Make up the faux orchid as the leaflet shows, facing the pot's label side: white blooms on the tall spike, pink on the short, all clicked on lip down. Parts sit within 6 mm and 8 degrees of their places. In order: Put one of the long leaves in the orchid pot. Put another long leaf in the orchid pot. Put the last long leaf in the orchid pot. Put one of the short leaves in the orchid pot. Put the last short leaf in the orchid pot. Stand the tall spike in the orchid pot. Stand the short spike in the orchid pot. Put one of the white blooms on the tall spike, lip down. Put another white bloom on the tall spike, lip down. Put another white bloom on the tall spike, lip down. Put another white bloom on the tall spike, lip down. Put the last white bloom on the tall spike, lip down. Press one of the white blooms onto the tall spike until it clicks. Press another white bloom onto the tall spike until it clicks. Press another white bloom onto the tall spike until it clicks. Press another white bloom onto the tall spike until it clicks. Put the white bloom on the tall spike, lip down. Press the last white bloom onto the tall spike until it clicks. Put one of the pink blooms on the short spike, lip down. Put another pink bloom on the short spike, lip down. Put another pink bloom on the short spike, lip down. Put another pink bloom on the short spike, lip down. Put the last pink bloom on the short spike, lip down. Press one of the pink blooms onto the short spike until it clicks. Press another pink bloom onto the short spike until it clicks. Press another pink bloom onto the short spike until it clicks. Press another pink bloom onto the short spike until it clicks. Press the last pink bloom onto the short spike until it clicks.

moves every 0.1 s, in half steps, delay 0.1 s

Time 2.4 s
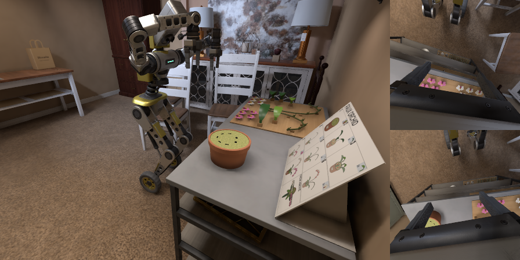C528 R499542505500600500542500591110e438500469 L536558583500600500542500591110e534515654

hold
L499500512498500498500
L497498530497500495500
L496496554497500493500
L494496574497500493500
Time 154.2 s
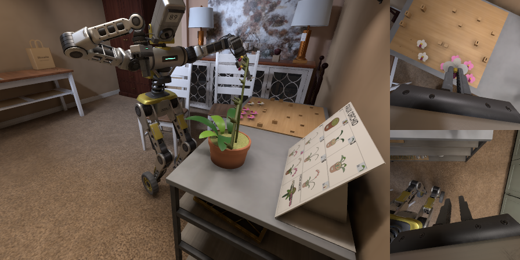C528 R446545465510599489470493405019e372512463 L586562535546589494472509404010e564513610

R500458500e500458500 L500458500e500460500
R500458500e500458500 L500458500e500460500
R500460500e500460500 L500460500e500460500
R500462500e500460500 L500460500e500460500
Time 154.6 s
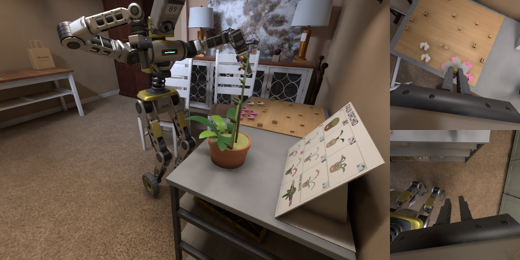C528 R446536465510599489470493405019e372504463 L586553535546589494472509404010e564505610

R500460500e500460500 L500460500e500458500
R500458500e500460500 L500460500e500458500
R500464500e498462500 L500466500e500462500
R500476500e498468500 L500476500e502468500
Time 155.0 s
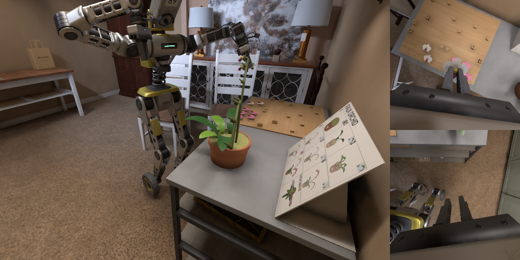C528 R446528465510599489470493405019e372495463 L586544535546589494472508404010e564496610

Re498482500 L500488500e502482500
R500498500 Le500494500
hold
hold
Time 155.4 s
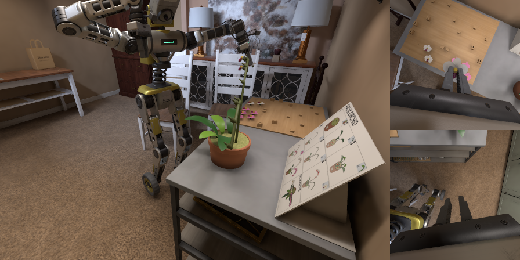C528 R446527465510599490470493405019e372493463 L586543535545589494472508404010e564494610

hold
hold
B501500493
B504500478
R498500500 L498500498 B507500459
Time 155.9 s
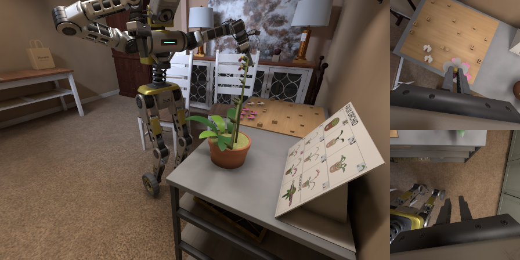C528 R445527465510599489469493405019e370493464 L586543532545589494470508405010e566494606

L499500496 B508500448
L499500496 B508499446
B507499454
B505500470
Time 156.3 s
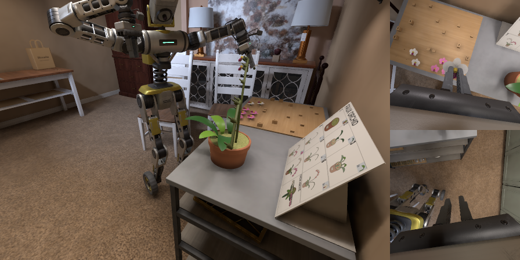C528 R431527464508599488455493411019e357493474 L581543509544589487457509410010e572493584

L502500502
L503500505
R502498502
hold
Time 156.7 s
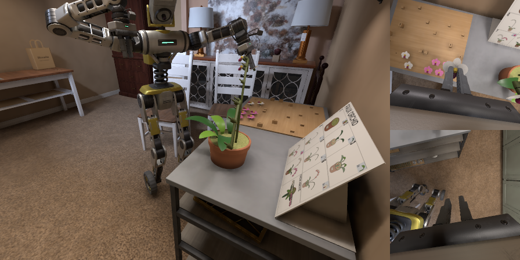C528 R428527464508599488452493412019e355493475 L580543504544589486454508412010e573494582

R500500498
hold
hold
L483486494497498495500
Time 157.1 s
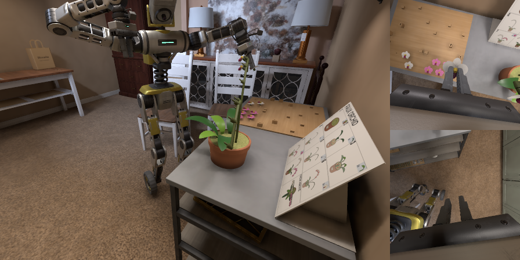C528 R428526464508599488452493412019e355493475 L580543504544589486454509412010e573494582

L466472486495496493500
L446456474492496488500
L435448463492496488500
L430446454491494486500
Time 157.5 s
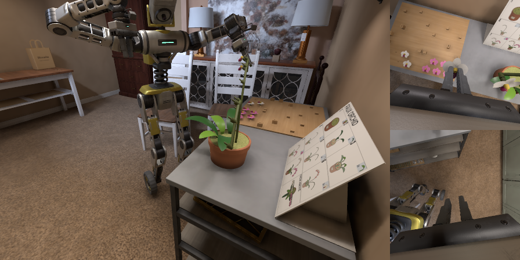C528 R428526464507599488452493412019e355493475 L569535499551585483457507410010e570488575

L430448447491494486500e465452427
L431454442491494486500e458454423
L434458436489494485500e450460419
L438462431489494485500
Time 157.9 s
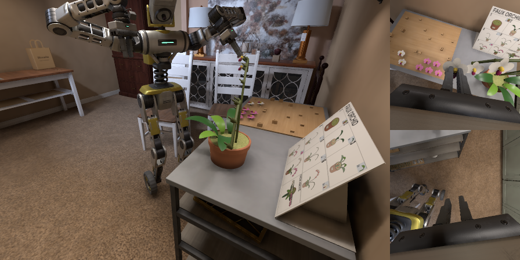C528 R428527464507599488452493412019e355493475 L553523485562576479463505407010e561479558

L439468427489496485500
L439472425491496486500
L442476421491496486500
L447480416489496485500
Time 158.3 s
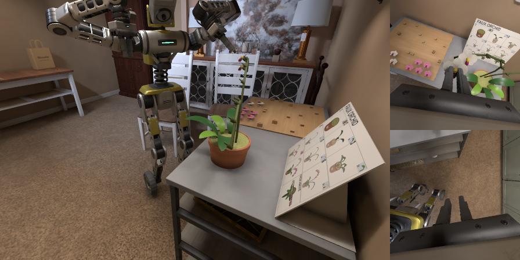C528 R428526464507599488452493412019e355493475 L541518471569569477466503406010e547475541

L455486416489496485500
L472494424491496486500
L492502435492498488500
L508506455494500492500
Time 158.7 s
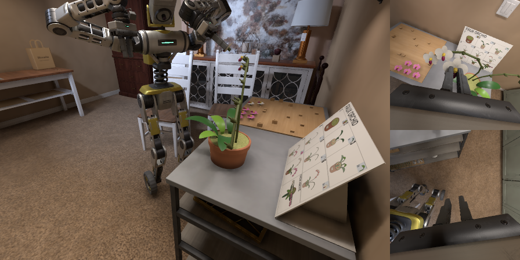C528 R428526464507599488452493412019e355493475 L535517454576559475469499405010e533477528

L518508473495500495500
L515504489
L507502497
hold
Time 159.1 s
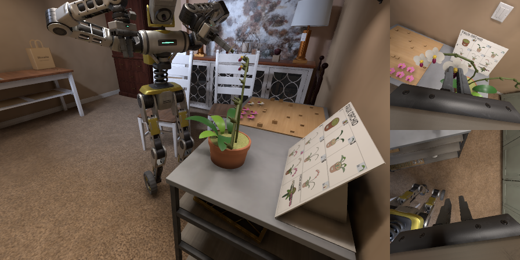C528 R428526464508599488452493412019e355493475 L537518451577558474469498405010e533479526

hold
L518504494
L535508489
L544512487
L541512489
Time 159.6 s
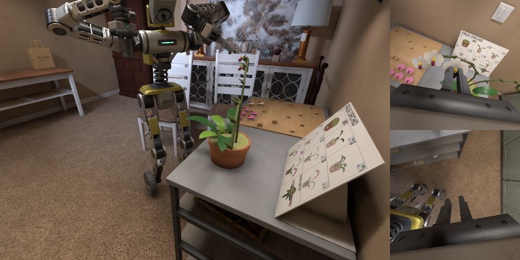C528 R428526464508599488452493412019e355493475 L542519450577558474469498405010e535480527

L531510491
L520510494
L512512494
L511510496
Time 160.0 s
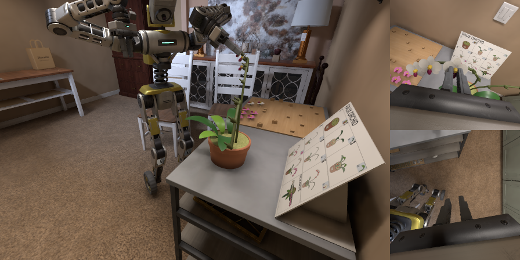C528 R428526464508599488452493412019e355493475 L548521448577558474469498405010e537482527

L507506497500498500500
hold
hold
hold
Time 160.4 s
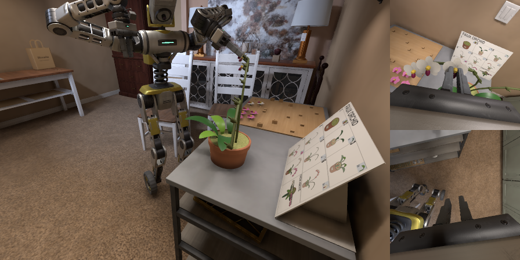C528 R428526464508599488452493412019e355493475 L549522447578558475470498405010e537483526

L500500500500500500516
hold
hold
hold
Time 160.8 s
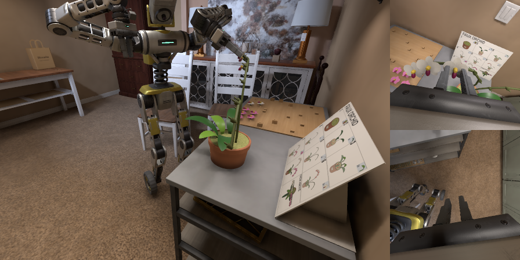C528 R428526464508599488452493412019e355493475 L549522447578558475470498405026e537483526

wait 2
L480486506
L463472518502500502500
L461462545504502511500
L476464572510504519500e532460548
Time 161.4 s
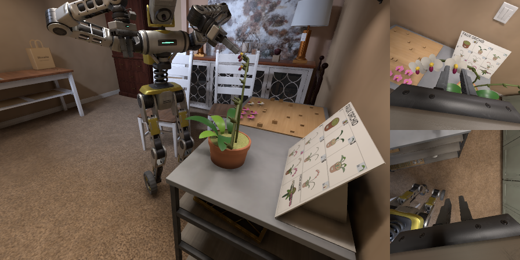C528 R428527463508599488452493412019e355493475 L543517452576560475469499405026e537479529

L508480592512504521500e556466568
L535500600512502521500
L551514602510502521500
L556522599510502519500
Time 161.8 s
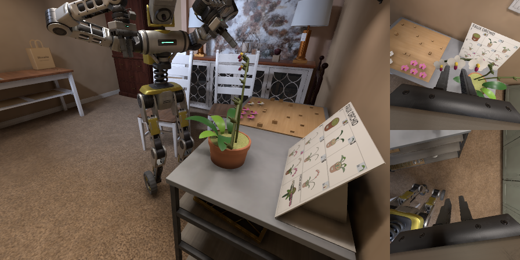C528 R428527464508599488452493412019e355493475 L548516472565572478467501406026e551475545

L559528595509502516500
L561534594509502516500
L561538592509502516500
L562540590509502514500
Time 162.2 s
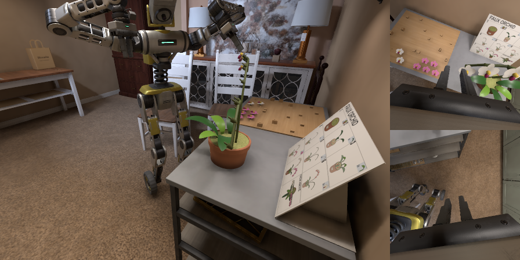C528 R428526464508599488452493412019e355493475 L561522492556581481465502407026e565481565

L561544585509502514500e535540598
L561546585507502514500e527544600
L559548583507502514500
L559550583505502513500
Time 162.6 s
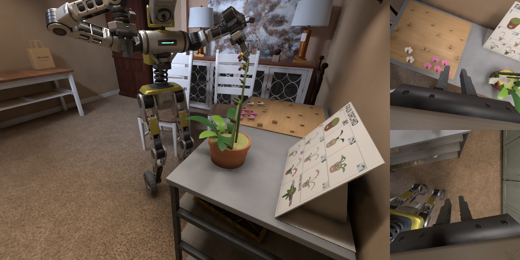C528 R428526464508599488452493412019e355493475 L576534512546588485462504408026e572491586

L560554581507504514500
L560556581507504514500
L558558579506502512500
L557560576506502512500
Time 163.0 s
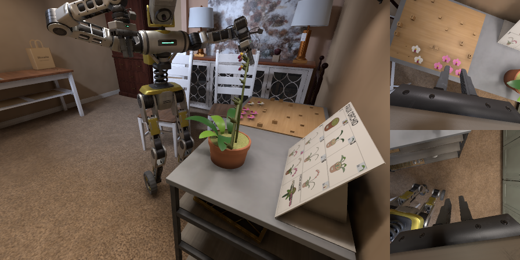C528 R428526464508599488452493412019e355493475 L587544527538592487460504409026e572504605

L555562576506502512500
L557564576506502512500
L555566574506502512500
L554568571505502513500
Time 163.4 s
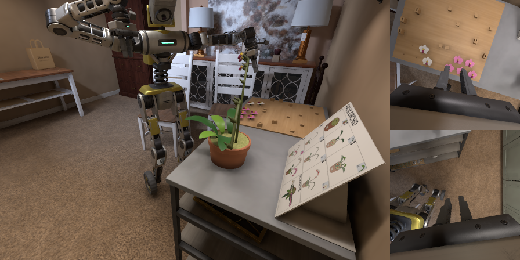C528 R428526464508599488452493412019e355493475 L601560545528596491457504410026e567513618

L552570569505502513500
L552574569506504512500
L550576569506504512500
L549576566504502511500
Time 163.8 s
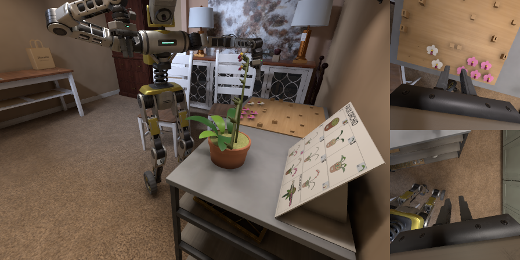C528 R428526464508599488452493412019e355493475 L612576559518598494455503411026e564517624

L547578564504502511500
L545582563506502512500
L544584559505504513500
L539586554505504513500
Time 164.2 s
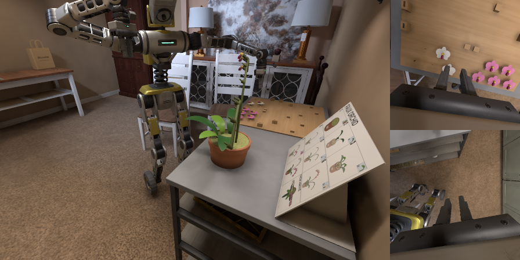C528 R428526464508599488452493412019e355493475 L620591571509600497453502412026e566516621

L533582544504504511500
L524574532504502509500
L514556520503502507500
L506540510503502507500
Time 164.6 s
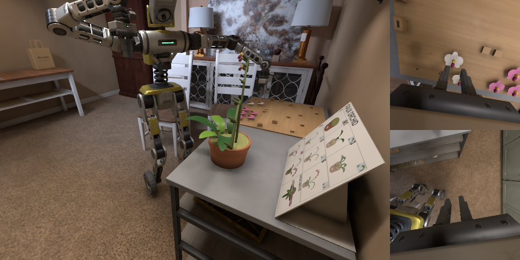C528 R429526464508599488452493412019e355493475 L626607578501600500451500413026e571517611

L501520504
hold
hold
hold
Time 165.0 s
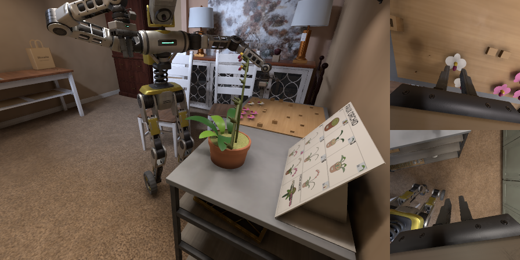C528 R428526464508599488452493412019e355493475 L626609579500600500451500413026e571518608

L500522498
L500542498
L500544500e502520480
L500534500e501522488
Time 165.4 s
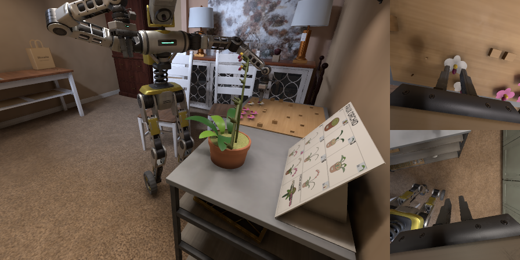C528 R429526464508599488452493412019e355493475 L626617579500600500451500413026e572520605

L500520500e500512492
hold
hold
L500500500500500500474
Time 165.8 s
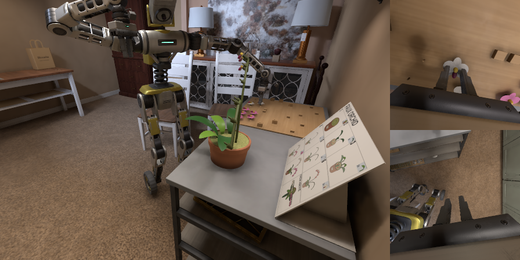C528 R428527464508599488452493412019e355493475 L626618579500600500451500413026e573522604

hold
hold
hold
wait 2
L500476500
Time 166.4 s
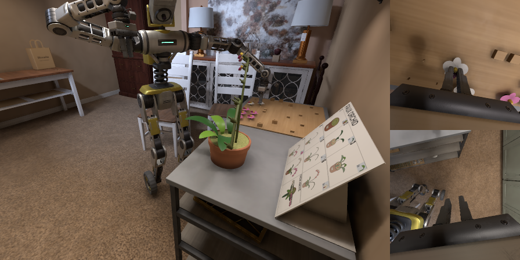C528 R428526464508599488452493412019e355493475 L626618579500600500451500413010e572522604

L497448497
L485422486498500498500
L469410473497502495500
L458408460495502493500
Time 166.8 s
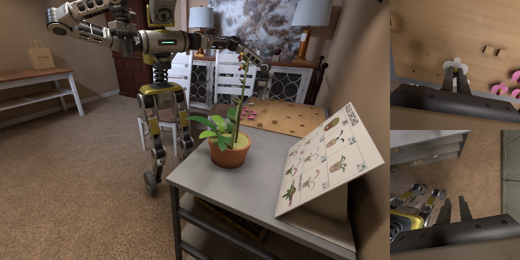C528 R428526464507599488452493412019e355493475 L623604576502600499450500413010e569517614

L447414451494500490500
L443420444492500488500
L439424441492500488500
L438426439491500486500
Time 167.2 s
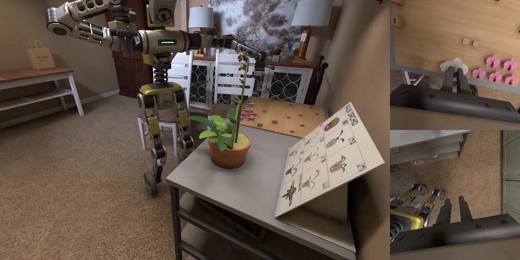C528 R428526464507599488452493412019e355493475 L611586565511599494450500413010e563516625

L438430437491500484500
L437434433491498484500
L438436431491498486500
L438436429491498486500
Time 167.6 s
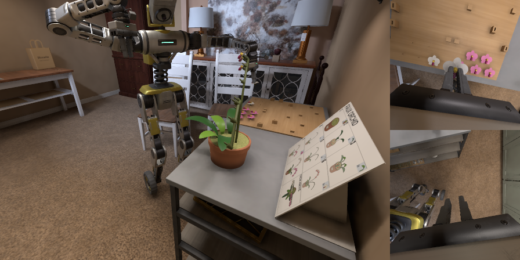C528 R428526464507599488452493412019e355493475 L597571551523596487451500413010e562515626

L438438429491498484500
L436440428491498484500
L437442426491496484500
L439444423489496483500
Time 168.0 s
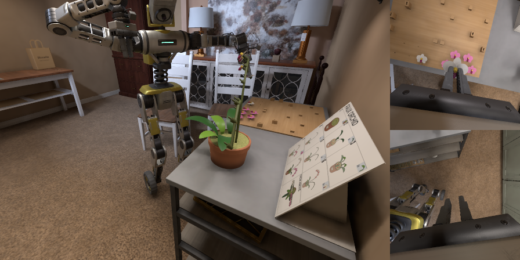C528 R428526464507599488452493412019e355493475 L584558536536592482453501412010e568513617

Re500502500 L439446423489496483500e533468417
L438446420491496484500
L438446420491496484500
L438452419493496484500
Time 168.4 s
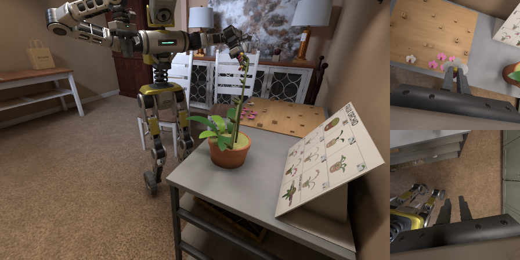C528 R428526464508599488452493412019e355493475 L570546519547585477456500410010e574506597

L441454417491494484500
L442454413491494486500
L440456413493496486500e477452376
L440458413493496486500e458432384
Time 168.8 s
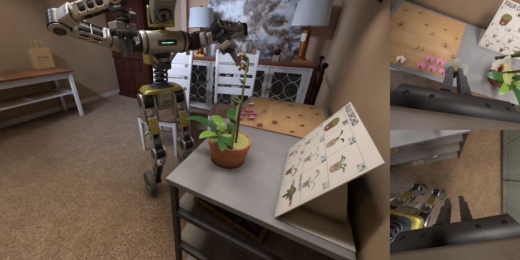C528 R429526464507599488452493412019e355493475 L557536501557578474459500409010e572496570

L442460411493494486500e442422393
L442462409493494486500e430426400
L445464408493496486500e423440407
L448468404494496488500e422462411
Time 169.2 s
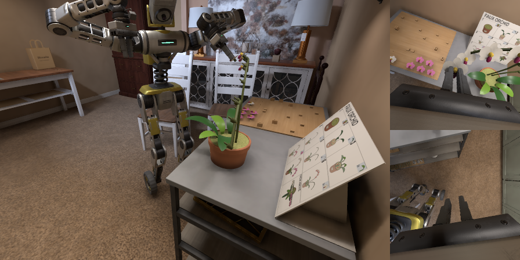C528 R428527464507599488452493412019e355493475 L545528481566570474464499407010e558481548

L450472403494496488500
L452476401494496488500
L455478400496496489500
L460484397496496491500
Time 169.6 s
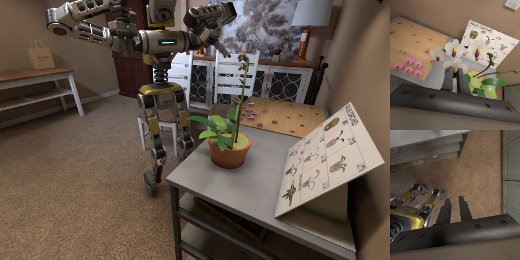C528 R428526464507599488452493412019e355493475 L535522461573563475468499405010e540479530

L466490394496498491500
L481496401497498493500
L498504416497498493500
L513510441
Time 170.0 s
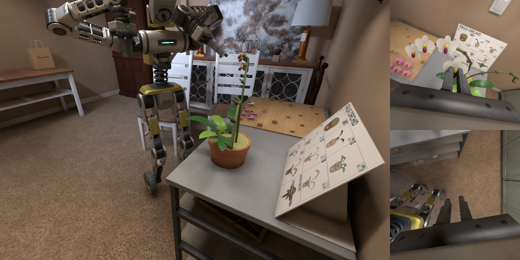C528 R428526464507599488452493412019e355493475 L530522439577559476471499404010e521486518

L520510466
L518506486500502498500
hold
hold
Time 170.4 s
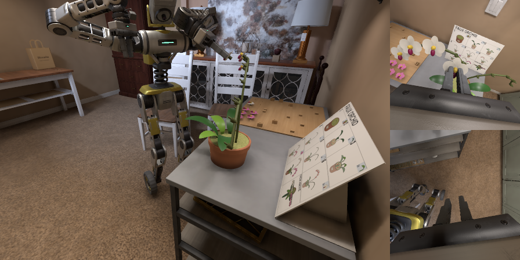C528 R429526464507599488452493412019e355493475 L532523436578558475470499405010e518489516

hold
L519504496
L537508490
L544512487500498502500
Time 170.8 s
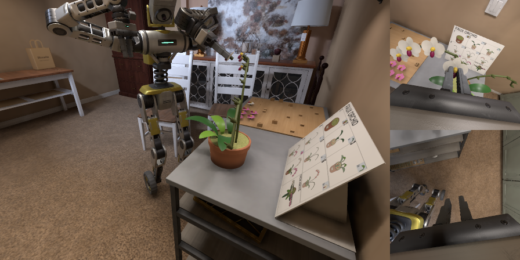C528 R428526464508599488452493412019e355493475 L537524434578558475470499405010e519490516

L540512488
L528512492
L519510496
L513510495
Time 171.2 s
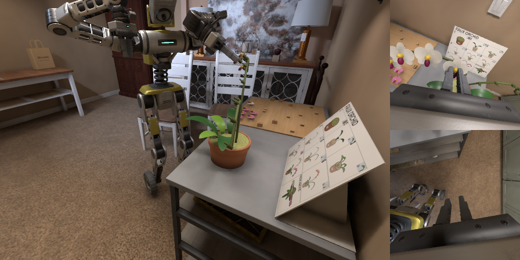C528 R428526464508599488452493412019e355493475 L543526433577558476471499404010e521493515

L511510496
L507506497
hold
hold
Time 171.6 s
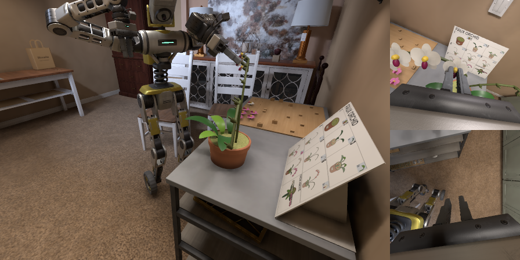C528 R428526464508599488452493412019e355493475 L544527432578558476471499404010e521494515

hold
L500500500500500500516
hold
hold
hold
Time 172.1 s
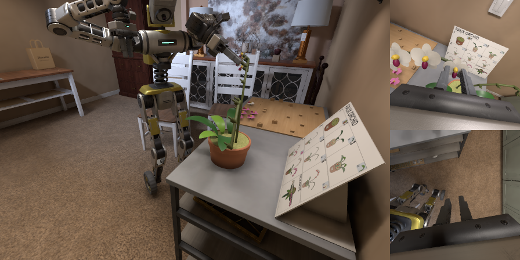C528 R428526464508599488452493412019e355493475 L544527432578558476471499404026e521494515

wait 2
L482486506
L463474518
L453470545501500504500
L460476571502500509500
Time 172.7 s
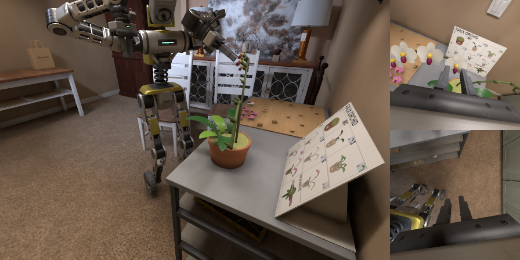C528 R428527464508599488452493412019e355493475 L538523437577559475471499404026e522489517

L481496594503502513500
L501516605504502517500
L517530608506500520500
L525540606508500520500
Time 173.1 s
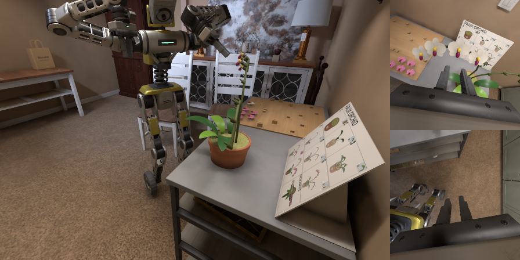C528 R428526464508599488452493412019e355493475 L537525458570568476469498405026e540482529

L533546602508502520500e584504574
L535548598508502520500
L538550595508502520500
L541554593508502520500
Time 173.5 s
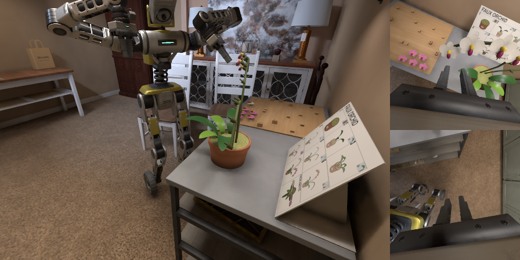C528 R428526464508599488452493412019e355493475 L544534478559578478467498406026e558485546

L545558592508502520500
L545558590510504521500
L546558586508504518500
L549556585508504518500e536538604
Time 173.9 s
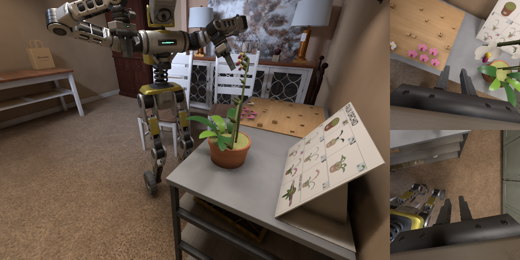C528 R428526464508599488452493412019e355493475 L555548500545587481465498407026e570493566

L549558585508504518500e526536610
L549556583508504518500e517544608
L551556583509504516500e508548610
L551556581509504516500
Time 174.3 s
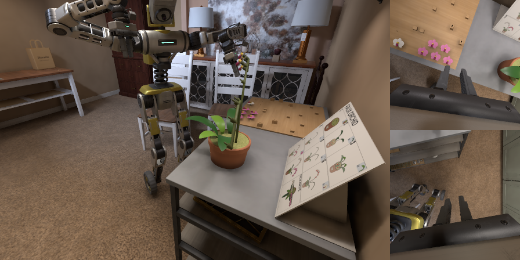C528 R428527464508599488452493412019e355493475 L565559515534593485462499407026e574502590

L551558581507504516500
L554558580507504516500
L556556580507506514500
L556556580508506512500
